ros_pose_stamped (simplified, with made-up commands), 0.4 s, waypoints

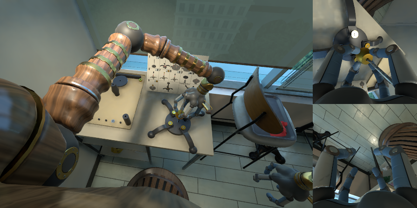R 304 -500 933, 0 0 -100, 0 100 0, 80, tips 0 -50 179, 50 0 179, 0 50 179, -50 0 179. L 520 1 1009, -35 36 -86, -93 -3 37, 45, tips 0 32 177, 35 2 177, 0 -32 176, -29 0 175. Base. Camera 102 18 1704, 52 17 -84, 31 -95 0
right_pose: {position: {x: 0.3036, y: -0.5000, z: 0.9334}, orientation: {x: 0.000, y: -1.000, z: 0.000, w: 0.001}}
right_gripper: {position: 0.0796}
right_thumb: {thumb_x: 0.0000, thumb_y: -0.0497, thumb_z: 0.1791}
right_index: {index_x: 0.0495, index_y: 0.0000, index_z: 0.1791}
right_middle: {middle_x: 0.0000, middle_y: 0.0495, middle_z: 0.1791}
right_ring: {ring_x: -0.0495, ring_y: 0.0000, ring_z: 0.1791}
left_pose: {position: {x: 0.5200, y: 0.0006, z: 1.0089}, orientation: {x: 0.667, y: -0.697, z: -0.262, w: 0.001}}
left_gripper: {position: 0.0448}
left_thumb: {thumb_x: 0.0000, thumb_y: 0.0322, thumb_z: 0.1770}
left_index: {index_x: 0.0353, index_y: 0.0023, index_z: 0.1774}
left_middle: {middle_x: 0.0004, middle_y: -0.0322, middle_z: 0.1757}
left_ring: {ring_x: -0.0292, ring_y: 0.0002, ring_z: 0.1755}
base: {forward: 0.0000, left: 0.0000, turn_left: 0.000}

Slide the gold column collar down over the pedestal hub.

right_pose: {position: {x: 0.3036, y: -0.4999, z: 0.9333}, orientation: {x: 0.000, y: -1.000, z: -0.001, w: 0.001}}
right_gripper: {position: 0.0794}
right_thumb: {thumb_x: 0.0000, thumb_y: -0.0496, thumb_z: 0.1792}
right_index: {index_x: 0.0496, index_y: 0.0000, index_z: 0.1792}
right_middle: {middle_x: 0.0000, middle_y: 0.0496, middle_z: 0.1792}
right_ring: {ring_x: -0.0496, ring_y: 0.0000, ring_z: 0.1792}
left_pose: {position: {x: 0.5189, y: -0.0003, z: 0.9445}, orientation: {x: 0.667, y: -0.697, z: -0.262, w: 0.001}}
left_gripper: {position: 0.0297}
left_thumb: {thumb_x: -0.0020, thumb_y: 0.0135, thumb_z: 0.1668}
left_index: {index_x: 0.0133, index_y: 0.0012, index_z: 0.1673}
left_middle: {middle_x: 0.0008, middle_y: -0.0081, middle_z: 0.1636}
left_ring: {ring_x: -0.0052, ring_y: -0.0008, ring_z: 0.1615}
base: {forward: -0.0001, left: 0.0002, turn_left: 0.000}
